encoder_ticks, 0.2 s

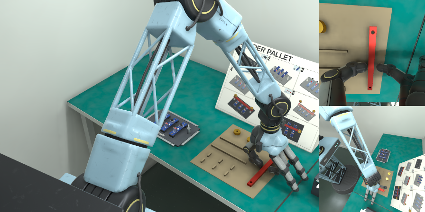R joints -3 47 -24 110 34 30 59, 650 -180 11, -1 -2 -100, -22 -97 2, 22, tips 0 -24 158, 30 124 157, 0 21 161, -30 124 157. Torso joints 496. Camera -319 -404 1022, 67 43 -61, 50 -86 -6
2017,2580,1771,3301,2430,2394,2714,22,0,-24,158,30,124,157,0,21,161,-30,124,157,496

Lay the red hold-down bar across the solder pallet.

2017,2580,1771,3301,2430,2394,2714,10,0,-17,158,30,124,157,0,16,161,-30,123,158,496
